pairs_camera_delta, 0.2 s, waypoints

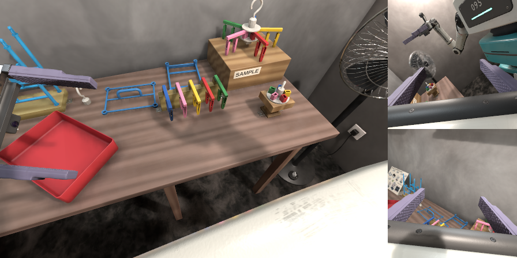R 236 -236 244, -77 -46 44, 63 -64 44, 128. L -174 -5 264, 100 9 2, -9 97 -22, 128. Base. Head -20 53. Camera 533, 0 -60 -80

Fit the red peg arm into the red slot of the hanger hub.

R: position x=+0 y=+0 z=+0 | L: position x=+0 y=+0 z=+0 rotation rx=+0.0 ry=+0.1 rz=+0.1 | base forward=+5 left=+0 turn_left=+7.6
